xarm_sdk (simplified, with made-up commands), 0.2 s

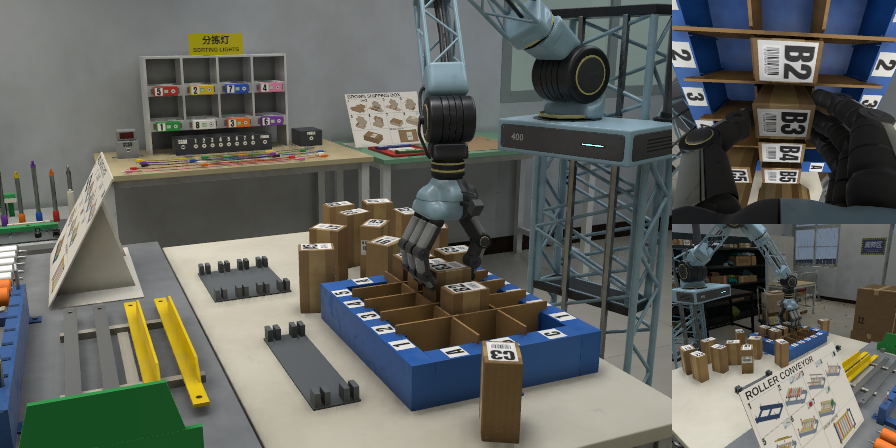R 657 171 139, 0 1 -100, 95 -30 0, 68, tips 0 -47 176, 30 44 177, 0 44 178, -30 42 178. Camera 1575 1032 548, -59 -77 -25, -79 61 -2
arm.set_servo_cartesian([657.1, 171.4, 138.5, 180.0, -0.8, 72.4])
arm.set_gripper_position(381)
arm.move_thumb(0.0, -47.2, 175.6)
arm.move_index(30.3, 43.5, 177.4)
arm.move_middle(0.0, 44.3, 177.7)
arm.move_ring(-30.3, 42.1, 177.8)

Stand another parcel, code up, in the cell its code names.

arm.set_servo_cartesian([657.1, 171.6, 138.4, 179.9, -0.8, 72.4])
arm.set_gripper_position(298)
arm.move_thumb(0.0, -39.2, 174.5)
arm.move_index(30.3, 39.5, 177.4)
arm.move_middle(0.0, 39.3, 177.8)
arm.move_ring(-30.3, 38.5, 177.0)
